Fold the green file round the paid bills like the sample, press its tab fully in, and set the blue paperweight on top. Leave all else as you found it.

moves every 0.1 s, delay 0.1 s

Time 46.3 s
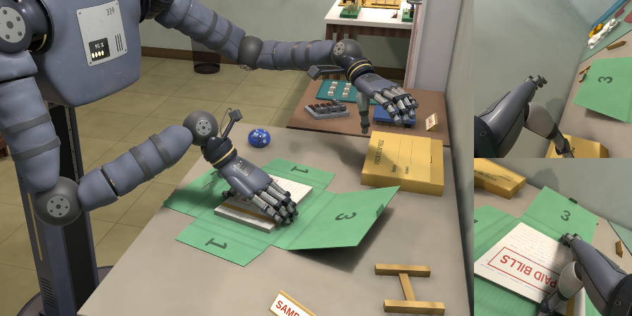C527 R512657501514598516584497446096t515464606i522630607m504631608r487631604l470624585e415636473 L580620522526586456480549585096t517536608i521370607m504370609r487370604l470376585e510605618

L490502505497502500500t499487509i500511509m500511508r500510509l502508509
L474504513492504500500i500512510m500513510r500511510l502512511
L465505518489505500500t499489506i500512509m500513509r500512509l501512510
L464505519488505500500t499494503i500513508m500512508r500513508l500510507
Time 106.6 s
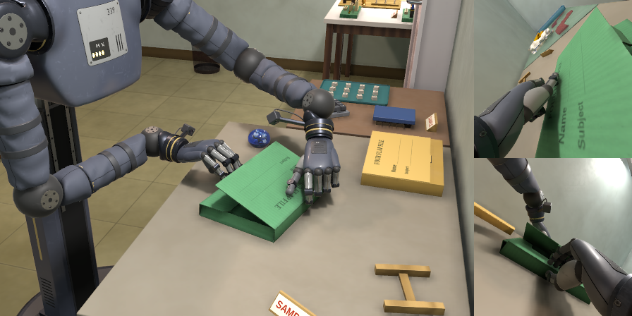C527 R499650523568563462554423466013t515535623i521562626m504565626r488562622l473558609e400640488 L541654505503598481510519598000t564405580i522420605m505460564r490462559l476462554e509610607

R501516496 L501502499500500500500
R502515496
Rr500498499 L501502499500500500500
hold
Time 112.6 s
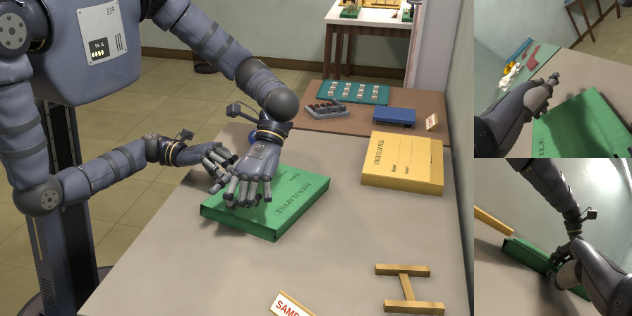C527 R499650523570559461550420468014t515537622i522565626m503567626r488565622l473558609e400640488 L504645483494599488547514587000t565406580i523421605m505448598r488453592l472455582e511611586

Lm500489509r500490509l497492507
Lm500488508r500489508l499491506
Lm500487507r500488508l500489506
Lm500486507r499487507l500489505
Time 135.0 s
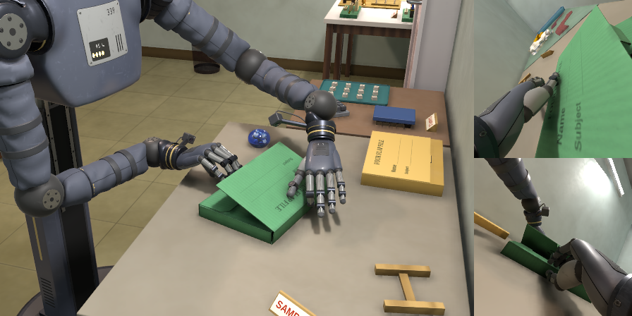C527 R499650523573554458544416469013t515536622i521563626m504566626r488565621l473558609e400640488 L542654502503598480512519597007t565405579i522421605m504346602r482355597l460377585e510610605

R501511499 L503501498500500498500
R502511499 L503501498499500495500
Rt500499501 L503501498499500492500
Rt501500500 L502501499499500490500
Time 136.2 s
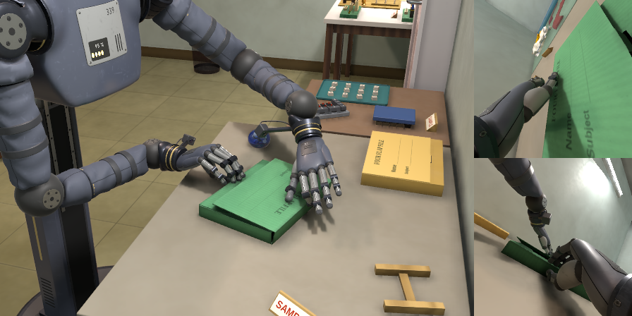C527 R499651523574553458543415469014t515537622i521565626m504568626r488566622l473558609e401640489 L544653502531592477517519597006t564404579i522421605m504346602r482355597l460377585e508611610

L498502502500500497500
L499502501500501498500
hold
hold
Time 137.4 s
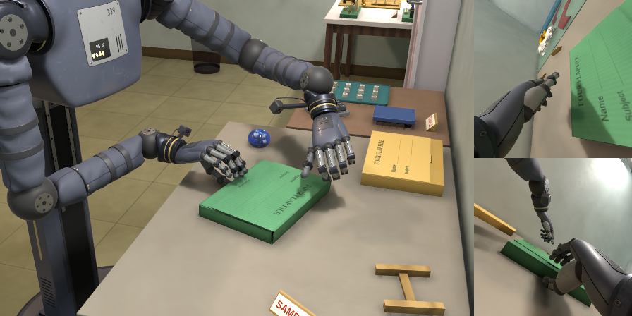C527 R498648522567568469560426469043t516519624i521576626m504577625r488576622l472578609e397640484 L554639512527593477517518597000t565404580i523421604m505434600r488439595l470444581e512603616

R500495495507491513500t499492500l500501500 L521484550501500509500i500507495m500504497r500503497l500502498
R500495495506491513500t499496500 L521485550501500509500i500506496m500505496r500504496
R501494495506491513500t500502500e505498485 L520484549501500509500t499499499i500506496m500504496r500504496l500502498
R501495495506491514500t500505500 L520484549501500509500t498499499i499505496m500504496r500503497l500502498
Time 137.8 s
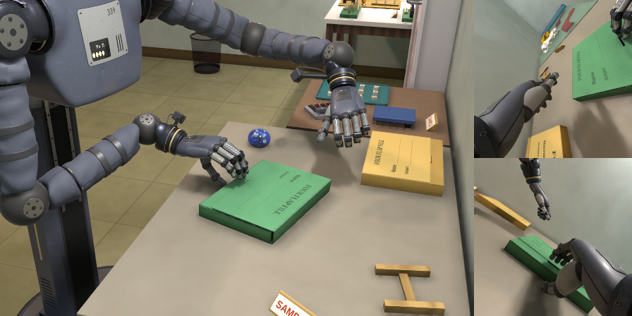C527 R498647520554583485577444471049t515513624i521577626m504576625r488576622l473579609e396640479 L563632534515597479514519597000t563404580i523431597m505438596r488442591l470446579e512595627

R501495495507491514500 L521484550501500509500t497499499m500502497
R501496495507491513500 L520486547501500509500t502501500i500507496m500498502r500499501l501500500
R503499495505493510500 L512491528l500500501
R505502495503495507500 Lm500498502
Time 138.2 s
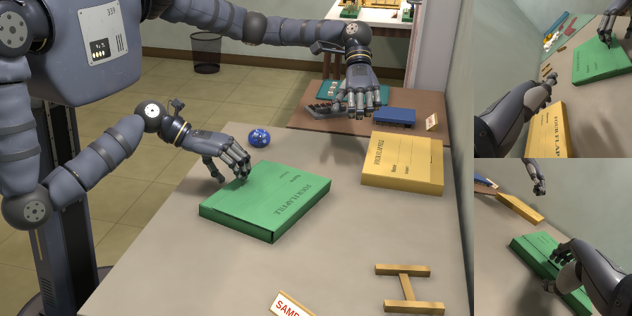C527 R498646519539592499590462478045t515517624i521577626m504576625r488576622l473579609e400638473 L571625552504598479512520597000t564404580i523438592m505438596r488443591l471447579e512590630

R504506495502497504500
R503509496 L499501499
R502512499
R501514499
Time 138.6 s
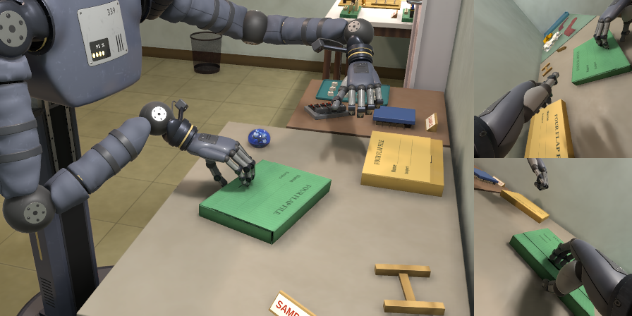C527 R500648517537593502591464480044t515517624i521577626m504575624r488576622l473579609e401638471 L571625552504598480512520597000t565404580i523439592m505438596r488442591l470448579e512590630

R500514499
hold
Rm500501503
hold
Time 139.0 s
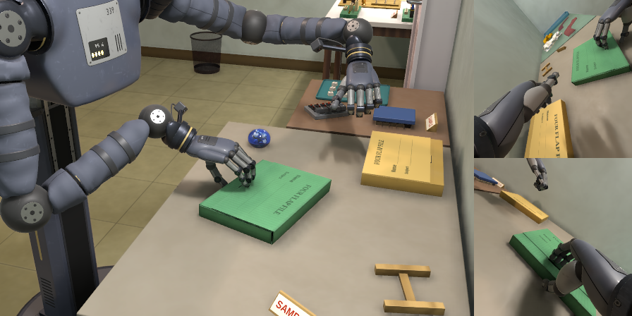C527 R500648517538592501591463480045t515517624i521577626m504576623r488576622l473579609e400638471 L570626552504598480512520597000t565404580i523439592m505438596r488442591l470448579e512590630

R500510499t500496500i500505500m500507504r500506500l500505500
R500498499t500487500i500513500m500517504r500514500l500512499e506499499
R501484499t500482500i500517500m500525503r500518500l500516497e512498499
R504475500499496501500
R503476501497492499500m500505499 L500499500
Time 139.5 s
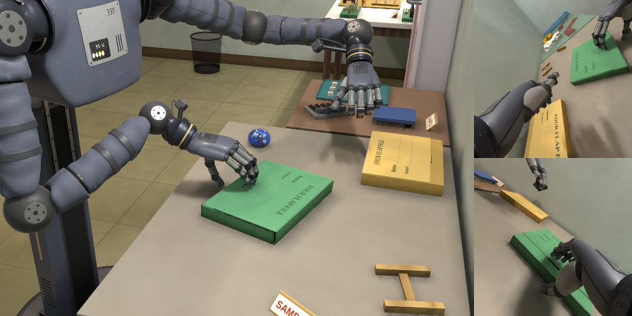C527 R500644517536593502592465480077t515502625i521592626m504597627r488592622l472594607e404637470 L571626552504598480512520597000t565404580i523439592m505438596r488442591l470448579e512590630

R504484501494485498500m500497499
R506491501492479497500i500501500m500496499
R508494501491477497500
R507495501491477497500
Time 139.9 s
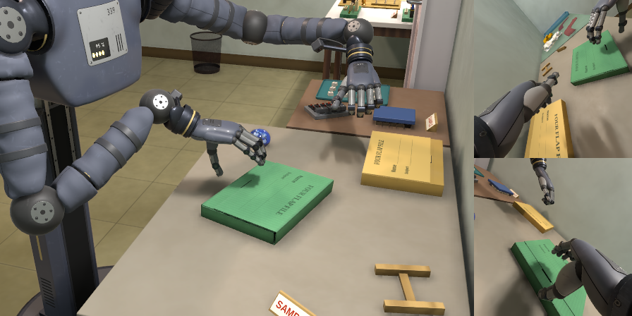C527 R502637518539592501592461508083t515498624i521595626m504596626r488596622l473596606e410632459 L571626552504598480512520597000t565404580i523439592m505438596r488442591l470448579e512590630

R507495502491476497500m500499500
R507495502491476497500e519473465
R507495501491476496500e520470466
R508496501491476496500
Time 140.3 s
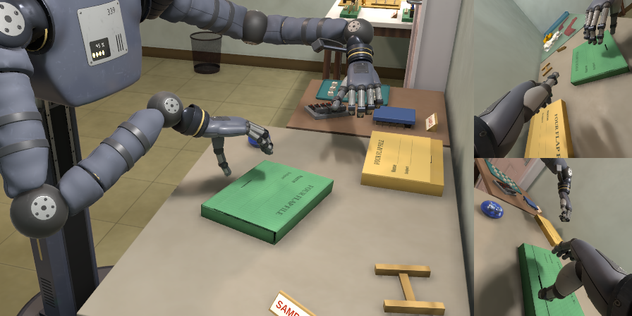C527 R506635518542591502580461546082t515498624i521595626m504595625r488596622l473596606e418621444 L571626552504598480512520597000t565404580i523439592m505438596r488442591l470448579e512590630

R508496501491477497500
R507495501491477497500
R507495501491476497500
R507495501492476497500
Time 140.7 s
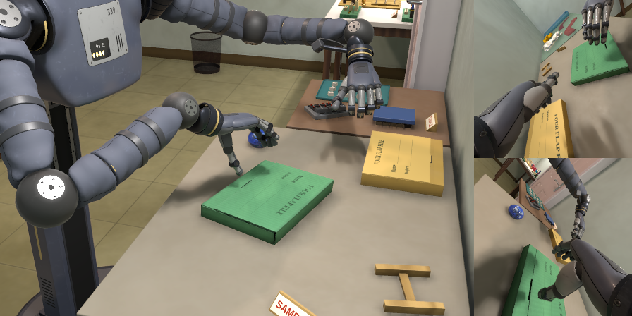C527 R509633519546589505556467576082t515498624i521595626m504595626r488596622l473596606e428605433 L571626552504598480512520597000t565404580i523439592m505438596r488442591l470448579e512590630

R508495501492476497500
R508495501491477497500
R508495502490477497500
R507495501491478498500
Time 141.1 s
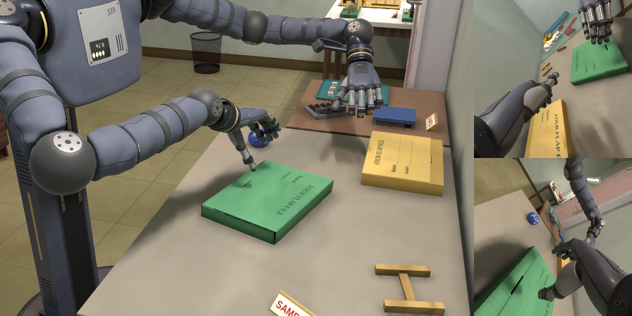C527 R513631519547588509523477595082t515498624i521595626m504595626r488596622l473596606e440584429 L571626552504598480512520597000t565404580i523439592m505438596r488442591l470448579e512590630

R504496501495486499500
hold
hold
hold
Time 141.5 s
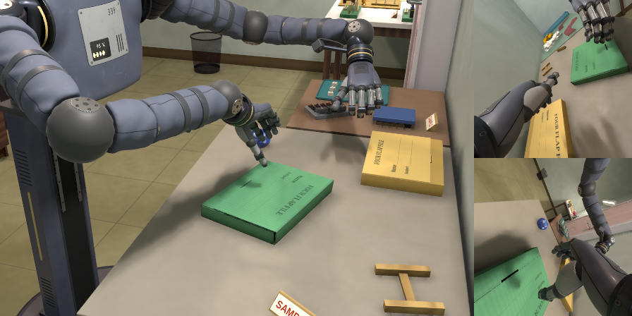C527 R515629520547588511507484598082t515498624i521595626m504595626r488596622l473596606e443579430 L571626552504598480512520597000t565404580i523439592m505438596r488442591l470448579e512590630

B500500501
B500500508
B500500521
L500500502 B500500536
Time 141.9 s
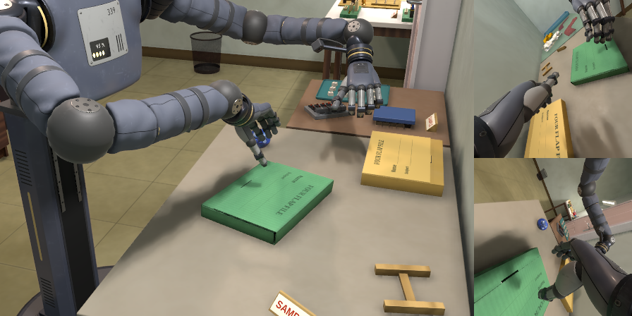C527 R515629521547588512505483598082t515498624i521595626m504595626r488596622l473596606e447579431 L571626554504598480511519598000t565404580i523439592m505438596r488442591l470448579e510590633

R500500502 L500500503 B500500548
B500500558
B500500566
L499500501 B500500570
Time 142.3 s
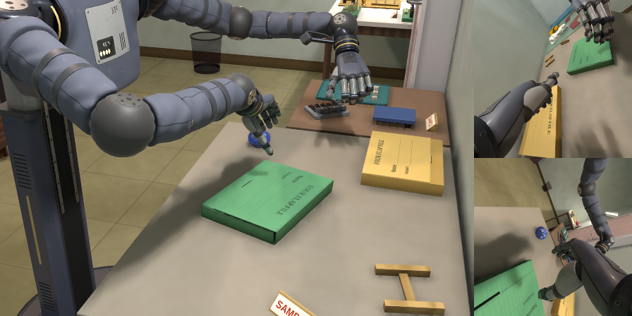C527 R518629539544588519490483598082t515498624i521595626m504595626r488596622l473596606e466579440 L568626581507598481495520598000t565404580i523439592m505438596r488442591l470448579e493590650

L499500501500499501500 B500500571
R500500501 B500500569
L500499500500500500500 B500500565
L500499499 B500500557
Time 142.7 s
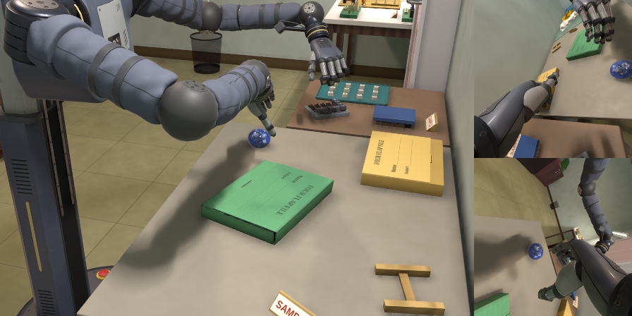C527 R517629564539588528469483594082t515498624i521595626m504595626r488596622l473596606e488579456 L557626616510598483473520594000t565404580i523439592m505438596r488442591l470448579e470590667

B500500546
R500500498 L500500498 B500500532
B500500518
R500500498 L501500498
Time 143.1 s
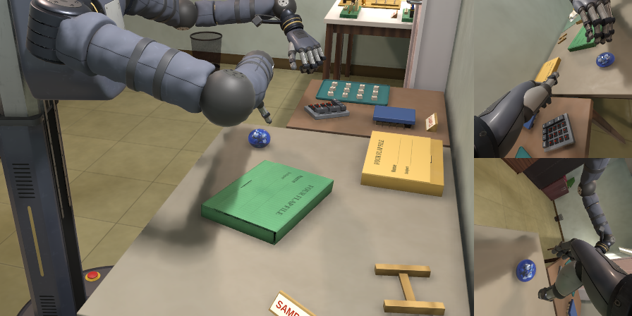C527 R514629578535588533457484589082t515498624i521595626m504595626r488596622l473596606e497579465 L547626634513598484462520590000t565404580i523439592m505438596r488442591l470448579e457590673

R500499498 L501500498
hold
hold
hold
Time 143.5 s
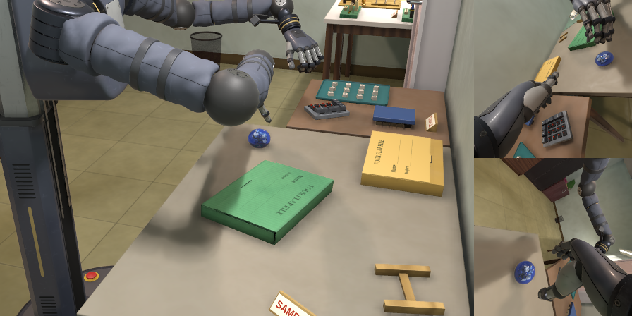C527 R514629578535588533457483589082t515498624i521595626m504595626r488596622l473596606e497579464 L547626634513598484461520590000t565404580i523439592m505438596r488442591l470448579e457590673

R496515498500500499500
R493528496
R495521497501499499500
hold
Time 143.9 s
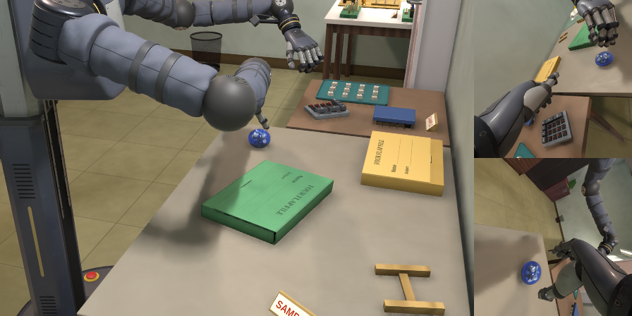C527 R512637577535587533457484589082t515498624i521595626m504595626r488596622l473596606e496584464 L547626634513598484461520590000t565404580i523439592m505438596r488442591l470448579e457590673

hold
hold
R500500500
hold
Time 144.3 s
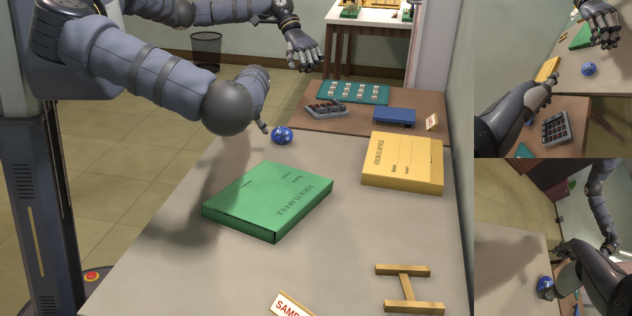C527 R513637577536587534456483588082t515498624i521595626m504595626r488596622l473596606e496584464 L547626634513598484461520590000t565404580i523439592m505438596r488442591l470448579e457590673

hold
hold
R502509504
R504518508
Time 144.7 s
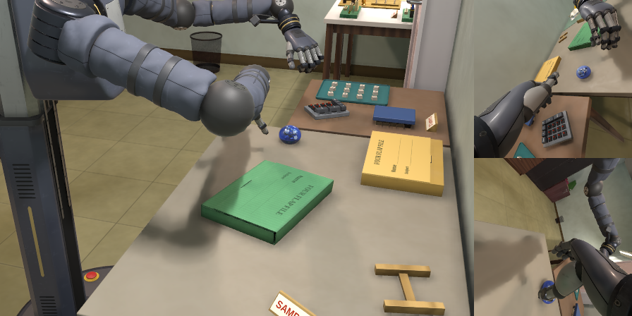C527 R513638577536587534456483588082t515498624i521595626m504595626r488596622l473596606e496585465 L547626634513598484461520590000t565404580i523439592m505438596r488442591l470448579e457590673

R504521509
R504519507500500499500
R502517504
R501514501
